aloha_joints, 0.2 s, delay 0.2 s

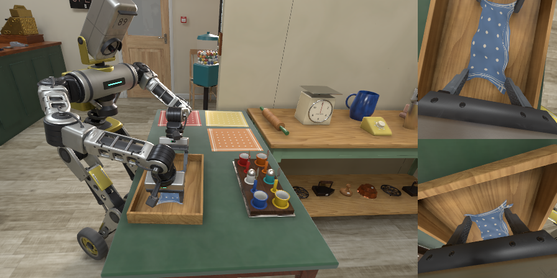R joints 85 33 -95 50 111 -85 -102, 552 -238 22, -15 30 -94, -89 -45 0, 73. L joints 57 4 -60 85 52 -86 2, 468 -91 22, 18 -36 -92, -90 -44 0, 81. Torso joints 288. Base. Camera 907 -696 543, -38 80 -46, 89 45 4
[0.993, 0.070, -1.054, 1.480, 0.907, -1.502, 0.027, 0.73, 1.479, 0.576, -1.651, 0.876, 1.939, -1.488, -1.774, 0.66, 0.288, 0.000, 0.000, 0.000]

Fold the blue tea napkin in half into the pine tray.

[0.980, 0.062, -1.078, 1.437, 0.895, -1.490, 0.014, 0.76, 1.442, 0.544, -1.662, 0.814, 1.934, -1.487, -1.807, 0.69, 0.286, 0.000, 0.000, 0.000]
